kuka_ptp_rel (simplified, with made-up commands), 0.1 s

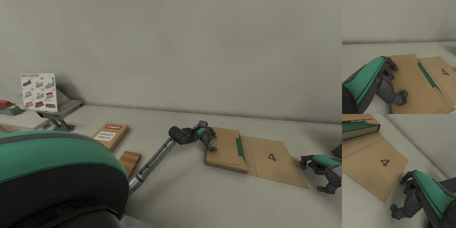R joints 88 50 -97 91 71 -42 20, 587 -177 16, -4 -2 -100, 88 47 -4, 42, tips 15 8 118, 15 86 119, 6 43 75, -10 40 66, -21 39 60. L joints 4 18 -2 120 29 -58 49, 520 156 45, 27 -66 -70, -93 -38 0, 41, tips 16 -8 117, 15 -85 118, 6 -44 75, -10 -40 66, -22 -39 60. Torso joints 228. Base. Camera 131 58 495, 59 56 -59, 64 -77 -9

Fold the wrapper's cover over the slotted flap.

R: PTP_REL {A1 -0.38, A2 -0.20, A3 -0.07, A4 -0.29, A5 -0.29, A6 0.35, A7 0.10}
R: GRIP(41.2)
L: PTP_REL {A1 -0.09, A2 -0.01, A3 0.00, A4 0.02, A5 -0.02, A6 0.05, A7 -0.01}
L: GRIP(41.2)
